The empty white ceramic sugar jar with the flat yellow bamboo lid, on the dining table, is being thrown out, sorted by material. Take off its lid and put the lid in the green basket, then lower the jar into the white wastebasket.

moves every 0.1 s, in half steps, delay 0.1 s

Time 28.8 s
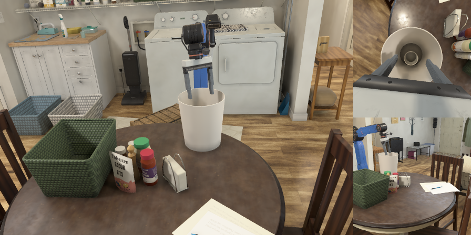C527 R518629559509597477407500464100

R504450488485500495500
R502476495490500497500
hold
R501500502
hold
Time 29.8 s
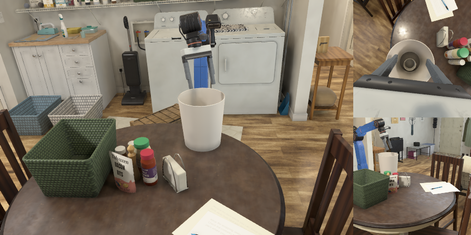C527 R520617555513593465407500464100

hold
hold
hold
hold
hold
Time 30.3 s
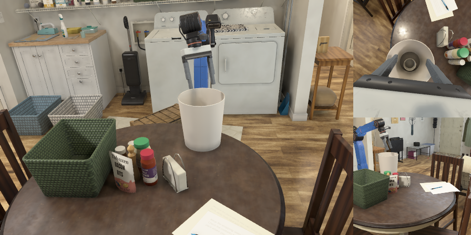C527 R520617555513593465407500464100

done
